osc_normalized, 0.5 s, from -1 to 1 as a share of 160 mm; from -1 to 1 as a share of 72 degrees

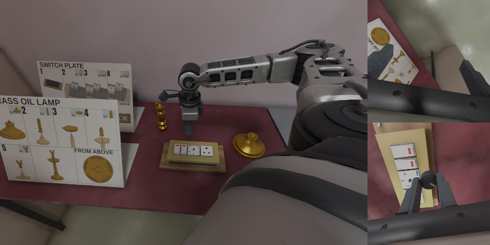R 370 -343 119, 0 1 -100, 75 -66 0, 26. L 346 208 460, 0 0 -100, 0 100 0, 110. Base. Head -44 44. Camera 99 -57 531, 52 -50 -69, -70 -72 0

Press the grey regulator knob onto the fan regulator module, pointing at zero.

[-0.281, 0.111, -0.170, -0.005, -0.001, 0.441, 0.71, 0.000, 0.000, 0.000, 0.000, 0.000, 0.000, -1.00, 0.000, 0.000, 0.000, 0.000, 0.000]
